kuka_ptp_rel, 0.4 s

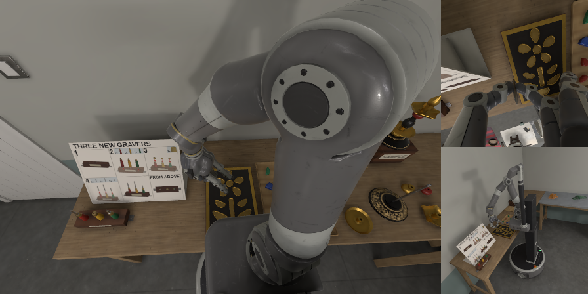R joints -16 7 21 136 -22 49 142, 341 185 173, -2 -9 -100, -36 -93 9, 1, tips 0 -13 175, 30 102 174, 0 11 177, -30 100 174. Torso joints 753. Base. Head -6 54. Camera 12 149 832, 58 -6 -81, -10 -100 0

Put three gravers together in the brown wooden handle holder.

PTP_REL {A1 -8.85, A2 8.08, A3 8.30, A4 -10.29, A5 -7.56, A6 4.82, A7 -0.74}
GRIP(0.0)
SET_torso({t1 1.2})
